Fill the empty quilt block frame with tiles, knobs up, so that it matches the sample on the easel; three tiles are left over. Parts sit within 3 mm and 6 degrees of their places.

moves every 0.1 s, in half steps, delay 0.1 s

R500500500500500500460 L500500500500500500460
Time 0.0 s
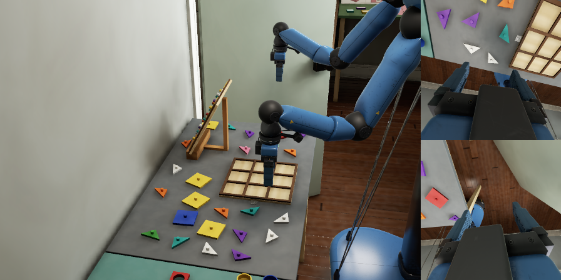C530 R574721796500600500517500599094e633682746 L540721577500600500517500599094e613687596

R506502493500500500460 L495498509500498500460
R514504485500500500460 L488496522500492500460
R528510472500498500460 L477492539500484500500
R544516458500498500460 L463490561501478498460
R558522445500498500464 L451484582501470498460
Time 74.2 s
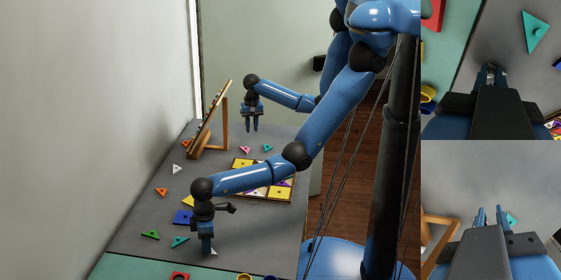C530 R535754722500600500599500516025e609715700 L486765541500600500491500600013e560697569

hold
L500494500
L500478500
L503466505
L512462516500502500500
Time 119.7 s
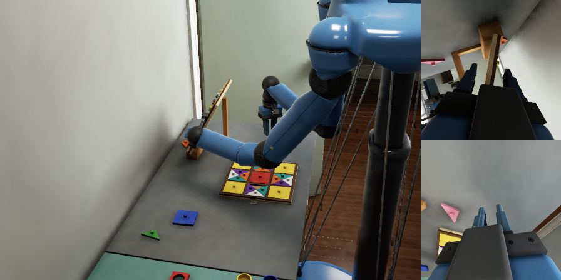C530 R554755714500600500593500536025e603716655 L476741683495551586415453523060e539702581

L500500500500500500460
hold
L500498500500500500460
L500498500500500500462
hold
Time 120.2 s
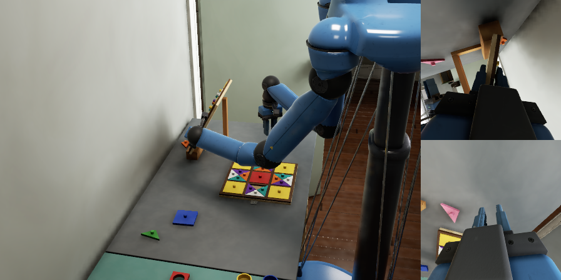C530 R554755714500600500593500536025e603716655 L476741683495551586415453523022e539702582

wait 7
L497498495
L495498486
L493498473
L491498463
L490498452
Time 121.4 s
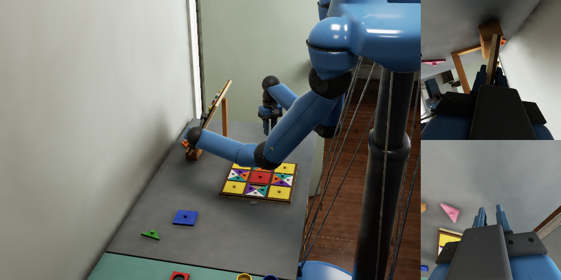C530 R554755715500600500593500536025e603716655 L475741681495551586415453523022e540703580

L488498445
L486498444
L486498444
L484498444
L486498444500500500500
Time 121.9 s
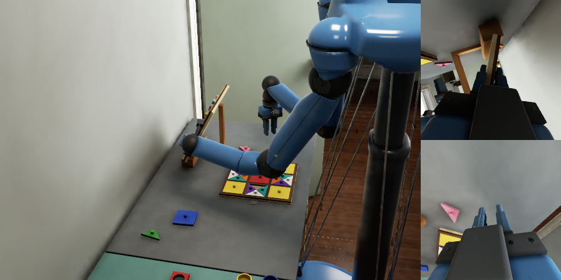C530 R554755714500600500593500536025e603716655 L471741666495551586415453523022e541706573

L486498444
L486498444
L486498444
L486498444
L486498444
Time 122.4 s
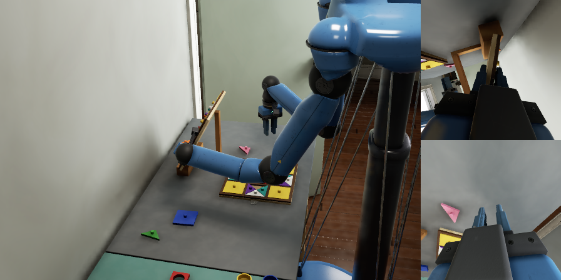C530 R554755714500600500593500536025e603716655 L467741651496551586415453523022e542708566

L486498444
L488498451
L491498463
L495498474
L494498482
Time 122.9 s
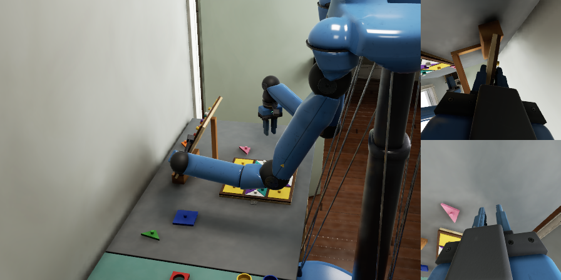C530 R554755714500600500593500536025e603716655 L464741637495551586415453523022e542709561

L497498489
L499498496500500500538
hold
hold
hold
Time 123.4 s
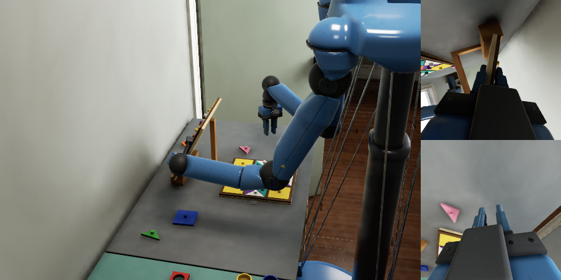C530 R554755714500600500593500536025e603716655 L463741635495551586415453523024e542709561

hold
hold
L501498498
L501492488
L502486476
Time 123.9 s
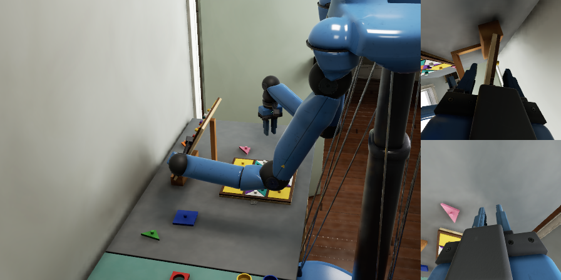C530 R554755714500600500593500536025e603716654 L463740635495551586415453523060e542709560

L503478464
L504472455501498496500
L504472453502486476500
L504474455502472453500
L501480465502464438500
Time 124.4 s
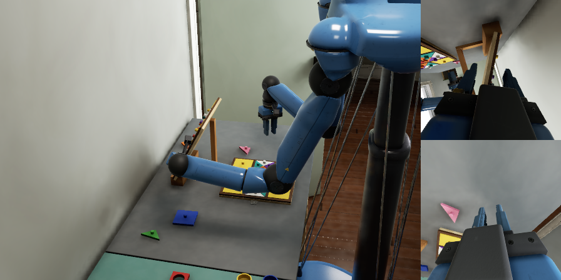C530 R554755714500600500593500536025e603716655 L464734624495551586410460518060e545710557

L500486475504464437500
L501492488503476459500
hold
hold
hold
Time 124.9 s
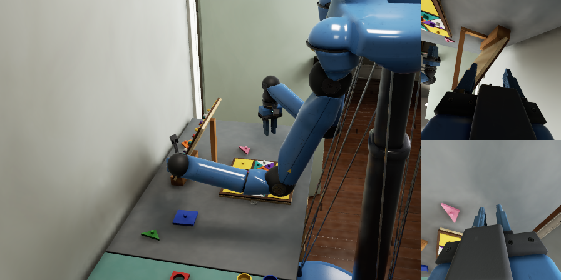C530 R554755714500600500593500536025e603716655 L464731619495551586400500494060e546711555

hold
R485500500502496501500
R467500501504488501500
R445502504506478502500
R424502507507470504500
R401502507509460506500
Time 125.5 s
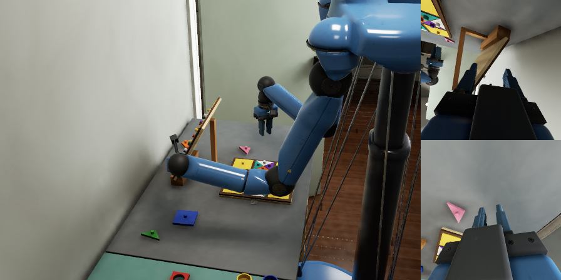C530 R547755715499600503590500544025e601716657 L464731619495551586400500494060e545711555

R384504508509454506500
R378504509510452509500
R376502508510450511500
R374502508507450512500 L500500500
R374502506507450514500
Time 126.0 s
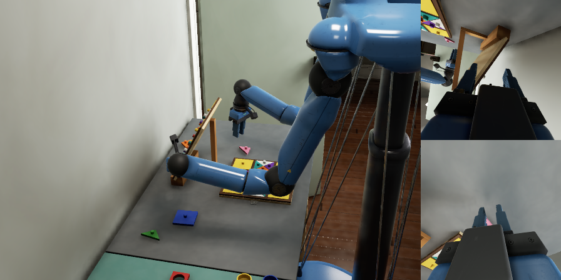C530 R516756717490599509563499578025e586714667 L464731619495551586400500494060e545711555

R374502506507450514500
R374502506505450514500
R374502506503452513500
R377502504502452515500
R394500503502458515500
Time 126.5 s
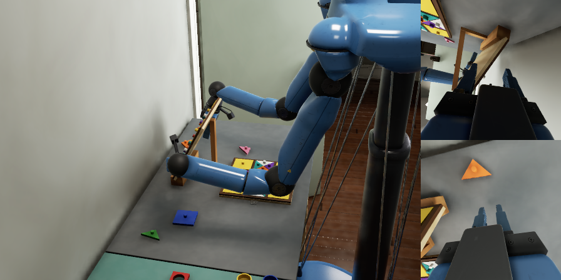C530 R480757718475597505520500598025e565705676 L464731619495551586400500494060e545711555

R415498502501466511500
R439498502500476508500
R462498502500484506500
R483500502
R496498501499498502500
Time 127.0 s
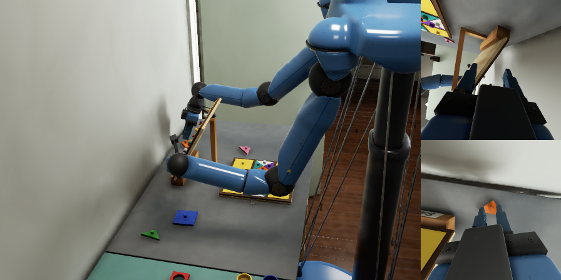C530 R459758719467594497491500600025e549692683 L464731619495551586400500494060e545711555

hold
hold
R500512500
R498524499
R498526499
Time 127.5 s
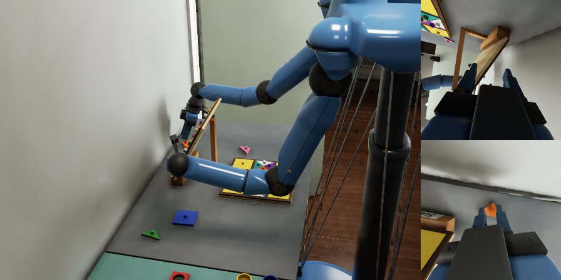C530 R458759719466594496490500599025e548691684 L464731619495551586400500494060e545711555

R500522500
R500516500
R500510500500500500475
R499504502
R502502501
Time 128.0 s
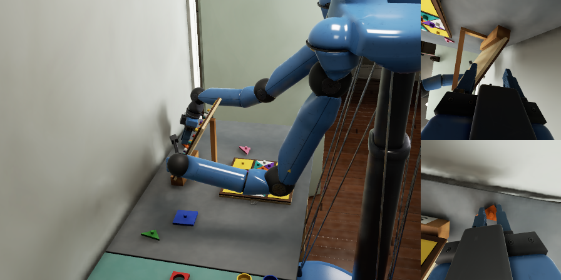C530 R458764719466594496490500599025e546690685 L464731619495551586400500494060e545711555

hold
hold
hold
hold
hold
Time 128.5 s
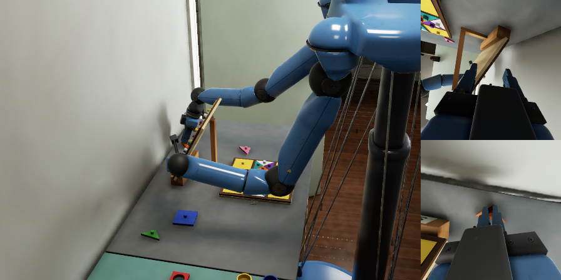C530 R458764719466594496490500599010e547690684 L464731619495551586400500494060e545711555

R500500500
R500486500
R502470499
R514464495500490500500
R530464487500478500500
R553470479500464500500
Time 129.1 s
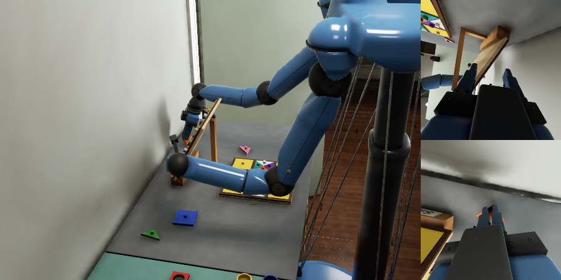C530 R460758718466594495484500599010e549692684 L464731619495551586400500494060e545711555

R577480469501452498500
R598490458501444498500
R611498447499442498500
R615500435499450498500
R608500427501464498500
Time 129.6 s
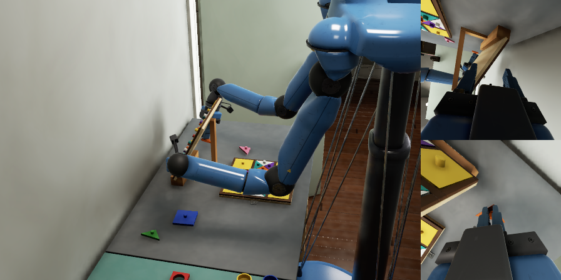C530 R485754707473594481441500581010e566705677 L464731619495551586400500494060e545711555

R599502417501478498500
R589502406501488496500
R577502396501490496500
R565502389501484498500
R558502383501468498500
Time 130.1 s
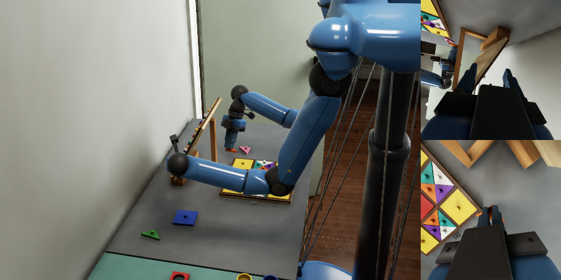C530 R510754682478595478428499569010e590715661 L464731619495551586400500494060e545711555

R553500380501454498500
R549500379501442498500
R548502376501434498500
R547502378499434498500
R546500382499438498500
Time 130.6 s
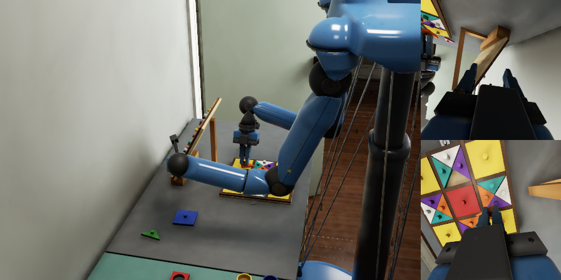C530 R524754648492596473403499525010e605716654 L464731619495551586400500494060e545711555

R542500395500450500500
R535502414500464500500
R525508438499474498500
R515514460499484498500
R507518481499492498500
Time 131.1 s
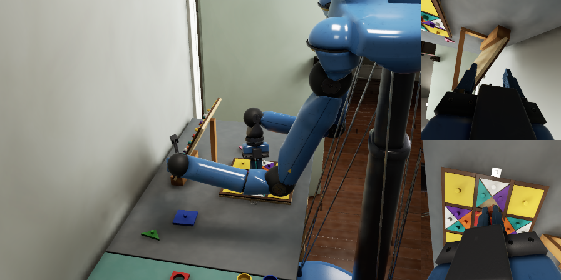C530 R534755625504596473401501488010e608716655 L464731619495551586400500494060e545711555

R503520495499496496500
R501512498
hold
R500500500
hold
hold
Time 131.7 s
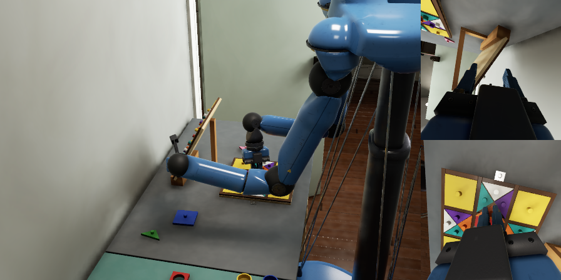C530 R534759624507596473401503485010e607716655 L464731619495551586400500494060e545711555

R500504500
R501508498
R501508498500498500500
R500508500
R499504496
R498500491
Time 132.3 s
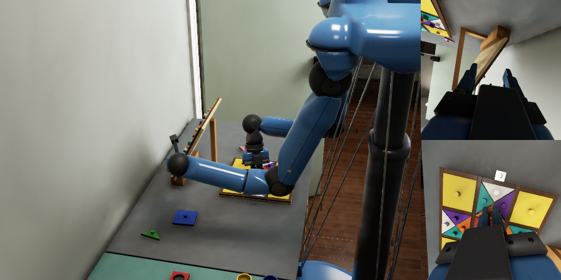C530 R534760624507596473401503484010e607716655 L464731619495551586400500494060e545711555

R498502493496500501500
R499502498491500502500
R501500502491500502500
R501500504493502502500
R501506504
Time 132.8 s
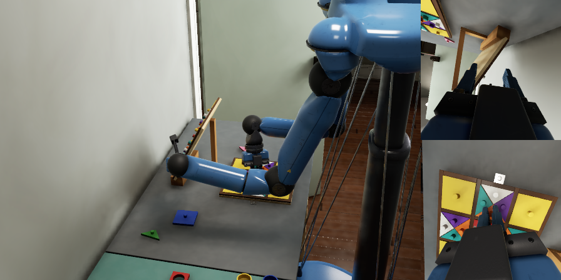C530 R534761623506595468401501484010e608716655 L464731619495551586400500494060e545711555

R503510505
R503508503500500500500
hold
hold
R501502502502500499514
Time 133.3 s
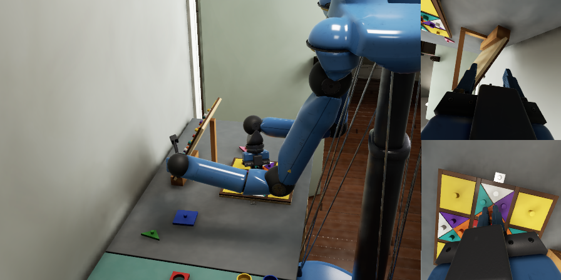C530 R534762623505594466401500485010e609716655 L464731618495551586400500494060e545711555

R501500502502500499508
hold
R501498502500500500500
L499498502
R500496500
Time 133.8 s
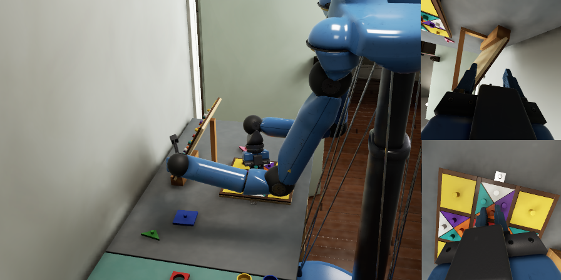C530 R534762624505594466401500485018e609716655 L464731619495551586400500494060e545711555

R500484500
R499472502502500501507
R501468513502506501500 L501500502
R502468530504512501500
R505480553506522500500 L500500500500502500500
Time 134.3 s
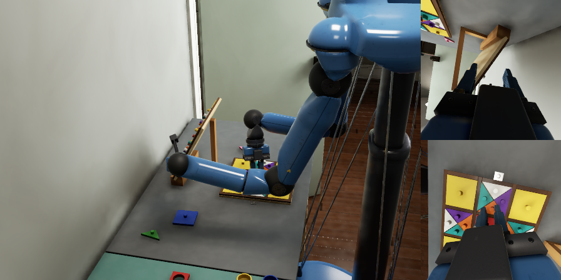C530 R534756626504594467401500488018e609716655 L464731619495551586400500494060e545711555

R507496574508532500500 L500500500
R510502596513542499500
R509502612515548498500
R511502621516550496500 L499498502499506510500
R513502621516552494500 L499498502500512523500
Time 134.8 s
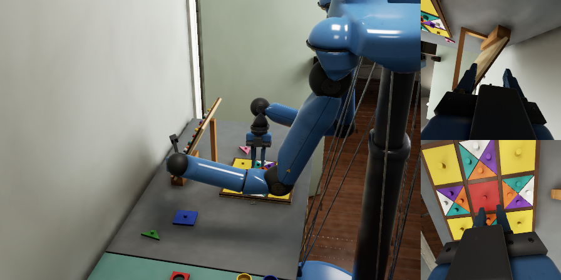C530 R536754651494597477403500525025e616715653 L464731619496551586400499496060e545710555

R513502621516552494500 L500500500500516525500
R513500623517552492500 L500500500500516525500
R515500622515552490500 L499500502499514527500
R514500618513550489500 L499500502497514526500
R513502605511544490500 L500500500498516524500
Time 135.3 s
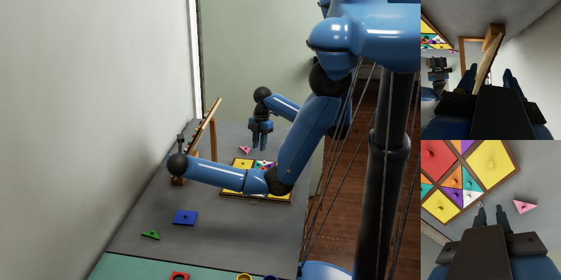C530 R540754684495600493427501568025e612716650 L464731620495551586404474510060e545710555

R512502586509536490500 L500498500500516525500
R509500560508526492500 L500498500500516525500
R504498538505518495500 L500500500500514523500
R501500519 L500500500500508515500
hold
